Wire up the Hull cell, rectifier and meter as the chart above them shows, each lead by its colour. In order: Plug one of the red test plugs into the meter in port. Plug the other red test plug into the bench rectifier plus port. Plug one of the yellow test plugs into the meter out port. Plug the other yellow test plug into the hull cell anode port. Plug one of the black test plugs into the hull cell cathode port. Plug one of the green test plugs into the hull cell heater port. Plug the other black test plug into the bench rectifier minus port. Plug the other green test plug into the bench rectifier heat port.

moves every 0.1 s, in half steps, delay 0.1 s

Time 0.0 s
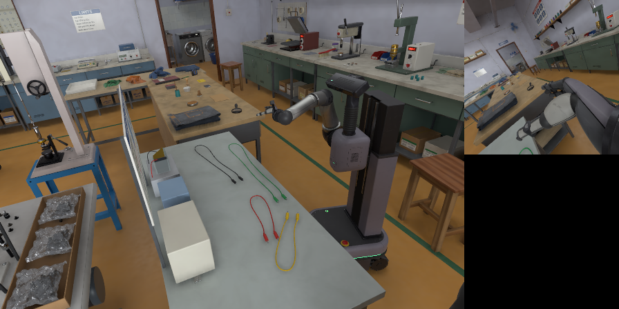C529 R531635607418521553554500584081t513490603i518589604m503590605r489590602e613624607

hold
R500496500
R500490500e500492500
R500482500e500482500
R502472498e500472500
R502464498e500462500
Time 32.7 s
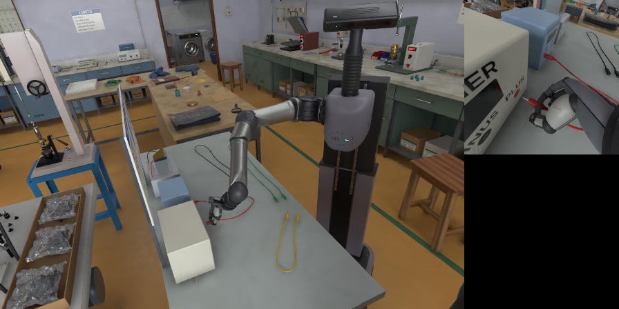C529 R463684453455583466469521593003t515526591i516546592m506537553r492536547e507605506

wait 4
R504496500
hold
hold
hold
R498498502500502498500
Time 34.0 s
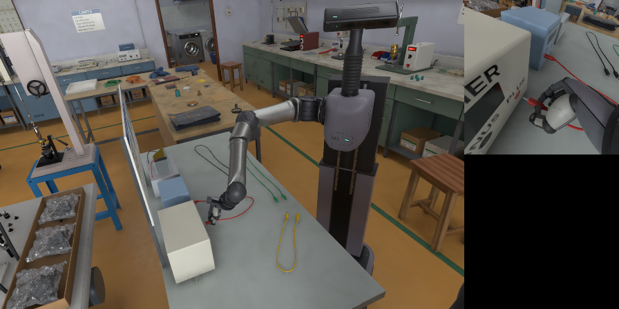C529 R462684453457584467470521593003t515526591i516546592m506537553r492536547e507605505

R490498495
R490498497
R490498497
R494498497
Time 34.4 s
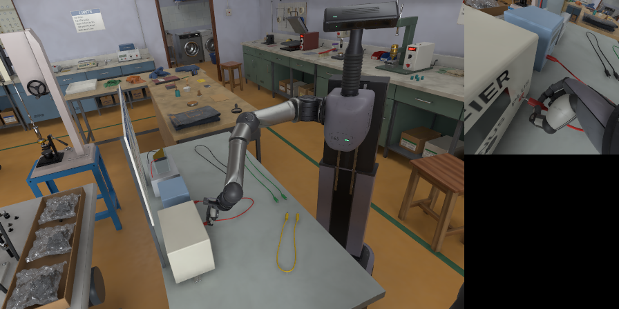C529 R460684452458585468471521593003t515526591i516546592m506537553r492536547e508606504

hold
R498498500t501512495i502489493r500501500
Rt502513494i503488492
Rt502513493i503487491
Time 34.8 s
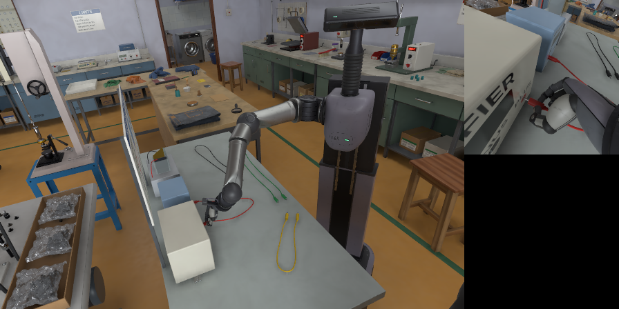C529 R460684452458585468471521593003t514526591i516546592m506537553r492536547e508606504

hold
Rt503519489i504482486
R498498498t504523486i505479483
R496496496t504524485i505478482
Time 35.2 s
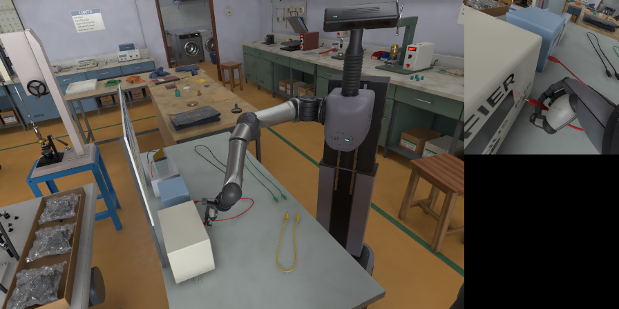C529 R460684452458585468470521593002t514527590i516546592m506537553r492537547e508606504

R493496493
R489496491i505478481
R485498490
R487498491
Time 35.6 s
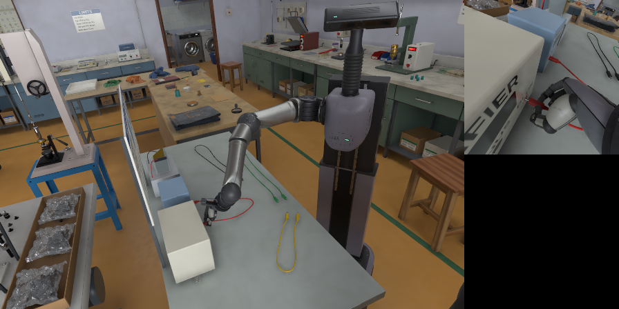C529 R459684451458585468471521593002t514527591i516546593m506537553r492537547e509607503

R485496490
R483498490
R483498488
R481498488
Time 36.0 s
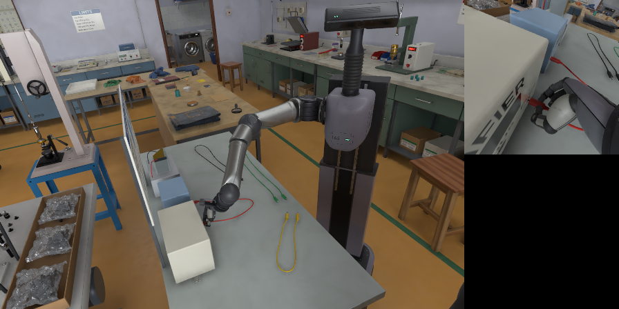C529 R458684451458585468471521593001t513528590i515546593m506537553r492537547e509608502

R485498490
R481496490
R498502498500500500500
R500500498
